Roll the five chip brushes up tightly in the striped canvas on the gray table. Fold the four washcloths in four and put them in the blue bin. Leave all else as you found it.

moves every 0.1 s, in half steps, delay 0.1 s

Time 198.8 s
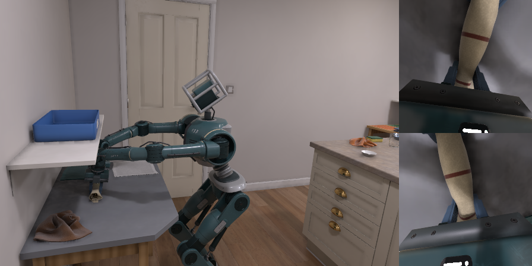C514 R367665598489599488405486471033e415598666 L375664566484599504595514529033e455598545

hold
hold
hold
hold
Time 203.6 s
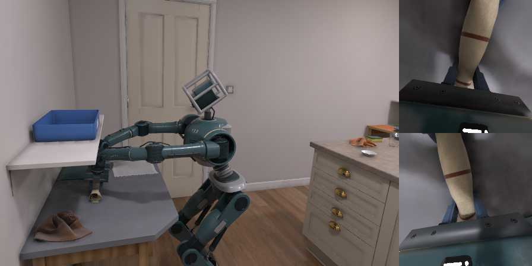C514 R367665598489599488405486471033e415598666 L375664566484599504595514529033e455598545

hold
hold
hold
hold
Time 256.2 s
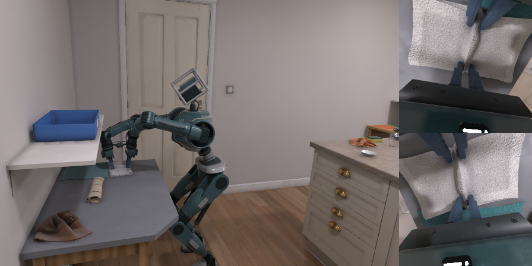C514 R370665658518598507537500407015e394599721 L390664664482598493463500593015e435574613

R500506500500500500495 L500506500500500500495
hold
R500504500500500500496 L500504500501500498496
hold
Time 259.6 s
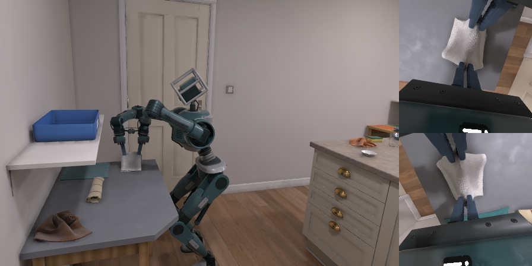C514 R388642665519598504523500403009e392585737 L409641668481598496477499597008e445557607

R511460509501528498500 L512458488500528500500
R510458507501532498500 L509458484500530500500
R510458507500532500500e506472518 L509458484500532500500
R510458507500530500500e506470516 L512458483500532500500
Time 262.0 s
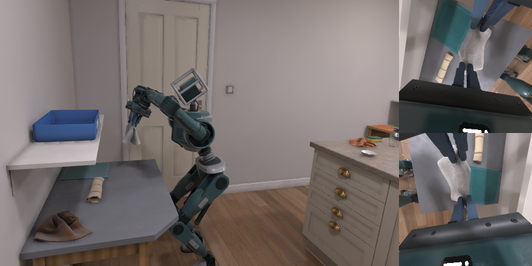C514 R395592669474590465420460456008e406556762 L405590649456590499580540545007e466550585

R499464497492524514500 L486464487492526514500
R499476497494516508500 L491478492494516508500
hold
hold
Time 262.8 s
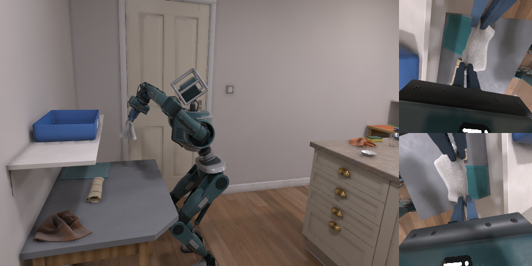C514 R395585668460585466418450472008e409551761 L402583646447585502582550529007e469550583

hold
hold
hold
hold
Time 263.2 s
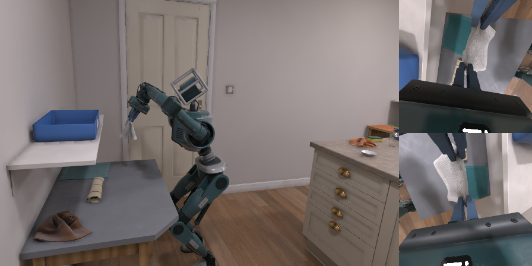C514 R395585668460585466418450471008e409551761 L402583646447585502582550529007e469550583

hold
hold
hold
hold
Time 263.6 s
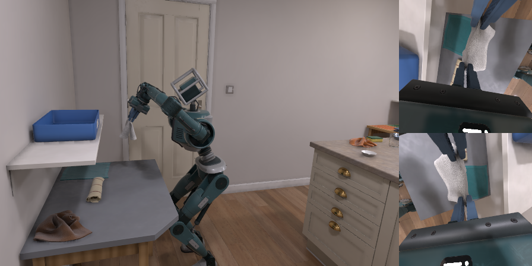C514 R395585668460585466418450471008e409551761 L402583646447585502582550529007e469550583

hold
hold
hold
R500498500 L500498500
R500492500e503490503 L500492500e504490502
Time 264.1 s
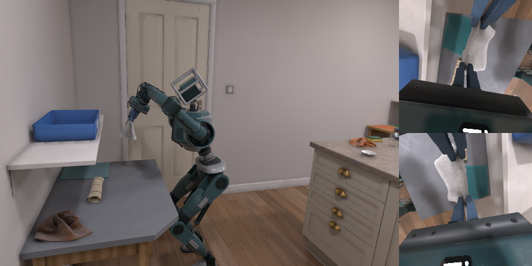C514 R395585668460585466418450471008e409551761 L402583646447585502582550529007e469550583

R500482500e503480503 L502482501e504478502
R502472501e501470503 L502472501e501470498
R502462501e499462502 L500464500e498464499
R499454502e499458502 L498456499e500458500
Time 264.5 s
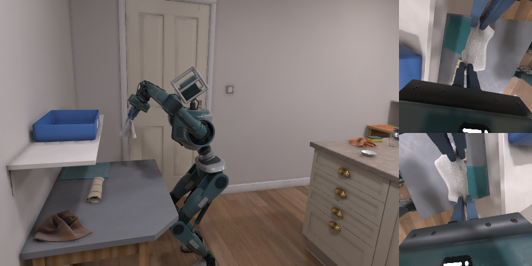C514 R395581668460585466418450471008e409547761 L402579646447585502582550529007e469546583

R499446502e502456501 L500446500e502454501
R500450500e502456501 L500448500e502456501
R501456498e500458500 L500456500e500458500
R500460500e500458500 L500460500e500458500
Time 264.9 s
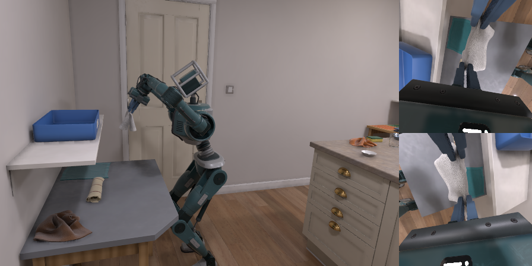C514 R395570669460585466418450472008e409537761 L402569646447585502582550529007e469537583

R500458500e499458502 L500458500e501458498
R500456500e502456501 L500456500e501458498
R500460500e500458500 L500460500e501458498
R500460500e499458502 L500460500e501458498
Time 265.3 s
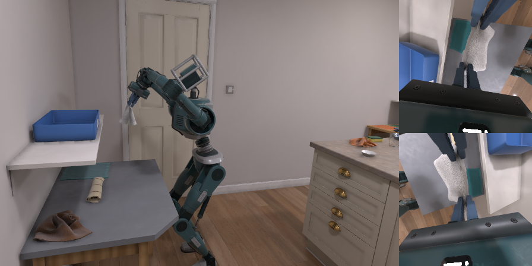C514 R395561669460585466418450472008e409528761 L402560646447585502582550529007e469528583

R500456500e499458502 L500456500e500458500
R500456500e502458501 L500458500e500458500
R500462500e499460502 L500462500e501460498
R500460500e499458502 L500460500e501458498
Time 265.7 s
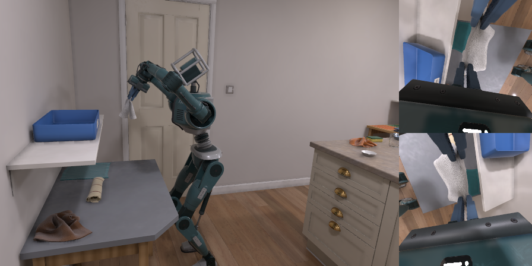C514 R395552669460585466418450472008e409519761 L402551646447585502582550529007e469519583

R500458500e499458502 L500458500e501458498
R500456500e502458501 L500456500e500458500
R500460500e502460501 L500458500e500460500
R500460500e499460502 L500460500e500460500
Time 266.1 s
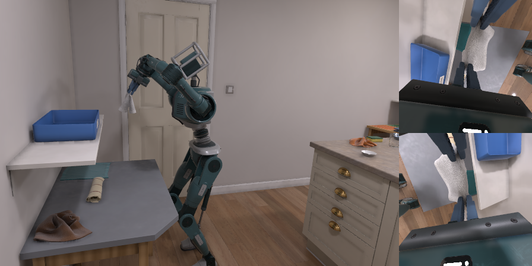C514 R395543668460585466418450472008e409510761 L402542646447585502582550529007e469510583

R500460500e499460502 L500460500e501458498
R500458500e499458502 L500458500e501458498
R500460500e501458503 L500460500e501458498
R500460500e501458503 L500460500e501460498
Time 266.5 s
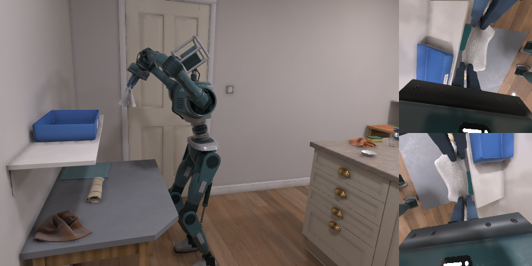C514 R395534668460585466418450471008e409501761 L402533646447585502582550529007e469501583

R499464502e499460502 L500464500e501460498
R499470502e498462504 L500470500e499462497
R500482500e499474502 L500482500e499474497
R498492499
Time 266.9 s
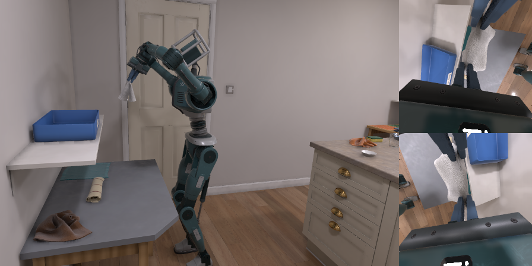C514 R395527669460585466418450471008e409493761 L402526646447585502582550529007e469492583

hold
hold
hold
hold
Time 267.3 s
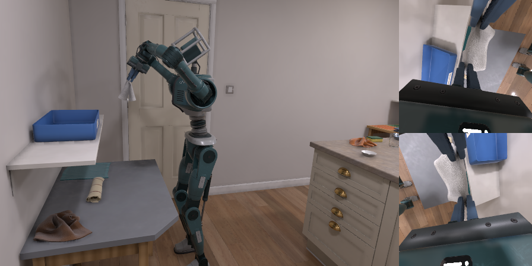C514 R395526668460585466418450471008e409492761 L402525646447585502582550529007e469491583

hold
hold
hold
hold
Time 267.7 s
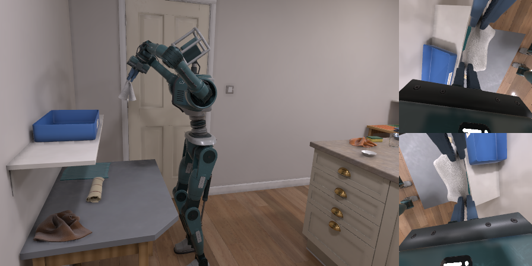C514 R395526668460585466418450471008e409492761 L402524646447585502582550529007e469491583

hold
hold
B500501500
B501505500
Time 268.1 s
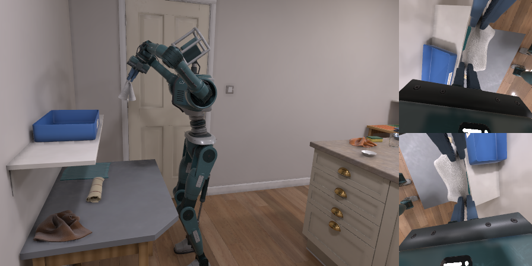C514 R395526668460585466418450471008e409492761 L402524646447585502582550529007e469491583

B503512500
B505518500
L501500494 B506524500
B507528500
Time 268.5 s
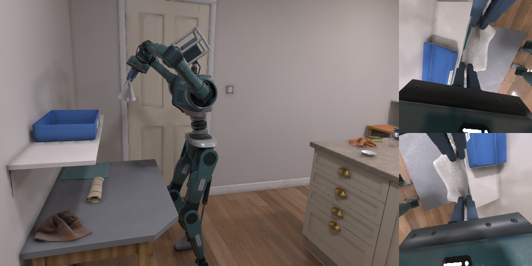C514 R395526663460585466418450472008e409492757 L403524641447585502582550529007e469491578

B508532499
B508534499
B508535499
B509535500
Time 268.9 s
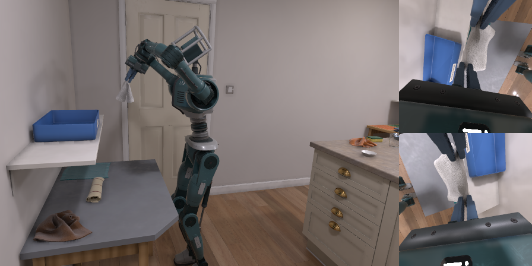C514 R396526649460585466418450472008e411492744 L404524626447585502582550529007e471491565

B509534500
B508532500
B507528499
B506523499
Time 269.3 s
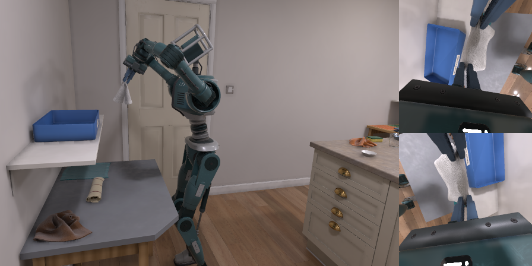C514 R398526634460585466418450472008e412492729 L405524611447585502582550529007e472491550

B504518500
B503512500
B501506500
hold
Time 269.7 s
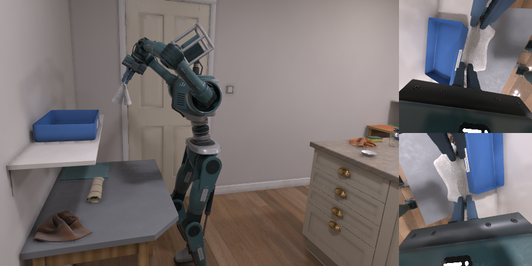C514 R398526627460585466418450472008e413492720 L406524604447585502582550529007e473491541

hold
hold
hold
hold
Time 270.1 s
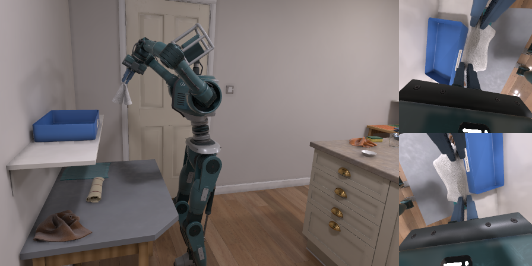C514 R398526627460585466418450472008e413492720 L406524605447585502582550529007e473491541

hold
hold
hold
hold
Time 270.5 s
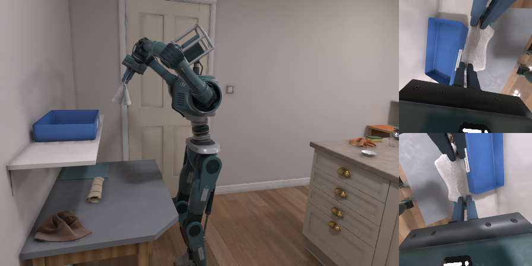C514 R398526627460585466418450472008e413492720 L406524605447585502582550529007e473491541

hold
hold
hold
hold
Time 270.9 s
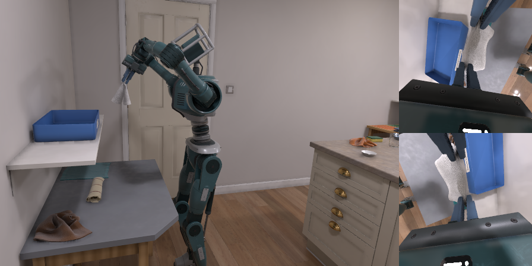C514 R398526627460585466418450472008e413492720 L406524605447585502582550529007e473491541

R464502487497500507500 L464502487497500507500
R427504473494502515500 L427506473494502515500
R410508466493502517500 L407510467495502517500
R410506466494502519500e487512479 L407508467495502517500e480516502
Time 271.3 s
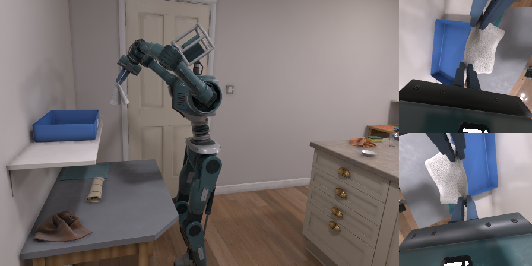C514 R389527624454581464421444474008e412493718 L396525601442581500579556527007e471493541

R414504468494500519500e487510479 L413504470494502519500e481514505
R415502470494500519500e485512479 L415502470494502519500e478516506
R419504472494502515500e486516477 L419506472495502517500e475518509
R423506472495502511500e487516475 L422508473495500513500e476518511
